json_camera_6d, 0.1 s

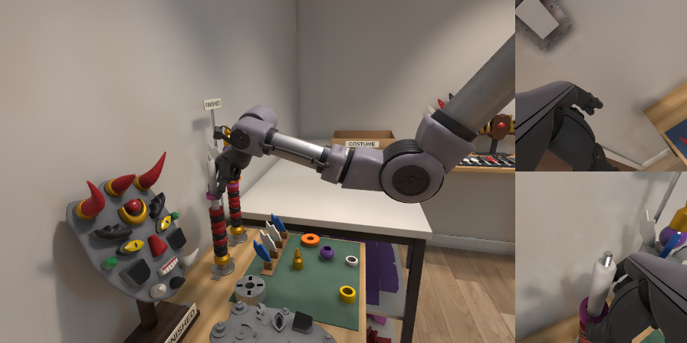R -110 52 725, -31 95 8, -37 -20 91, 22, tips 14 20 124, 22 69 125, 5 45 62, -12 42 56, -28 40 51. L -308 243 22, 6 95 30, 94 5 -35, 96, tips 15 12 123, 26 -105 124, 5 -106 125, -16 -106 122, -40 -102 103. Base. Camera 500, -6 -95 -30
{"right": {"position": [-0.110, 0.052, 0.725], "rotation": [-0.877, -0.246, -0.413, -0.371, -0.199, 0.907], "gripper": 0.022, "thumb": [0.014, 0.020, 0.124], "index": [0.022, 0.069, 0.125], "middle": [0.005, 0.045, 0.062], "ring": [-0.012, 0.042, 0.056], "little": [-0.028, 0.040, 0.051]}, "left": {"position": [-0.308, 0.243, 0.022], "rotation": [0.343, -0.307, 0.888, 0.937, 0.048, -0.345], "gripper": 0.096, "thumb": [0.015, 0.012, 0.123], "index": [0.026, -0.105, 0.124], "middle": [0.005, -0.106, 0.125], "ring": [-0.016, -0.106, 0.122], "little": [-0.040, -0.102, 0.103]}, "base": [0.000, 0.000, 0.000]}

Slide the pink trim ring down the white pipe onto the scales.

{"right": {"position": [-0.109, 0.078, 0.733], "rotation": [-0.876, -0.248, -0.413, -0.370, -0.202, 0.907], "gripper": 0.007, "thumb": [0.017, 0.037, 0.120], "index": [0.021, 0.052, 0.120], "middle": [0.005, 0.045, 0.062], "ring": [-0.012, 0.042, 0.056], "little": [-0.027, 0.039, 0.051]}, "left": {"position": [-0.308, 0.243, 0.022], "rotation": [0.343, -0.307, 0.888, 0.937, 0.048, -0.345], "gripper": 0.096, "thumb": [0.015, 0.012, 0.123], "index": [0.026, -0.105, 0.124], "middle": [0.005, -0.106, 0.125], "ring": [-0.016, -0.106, 0.122], "little": [-0.040, -0.102, 0.103]}, "base": [0.000, 0.000, 0.000]}
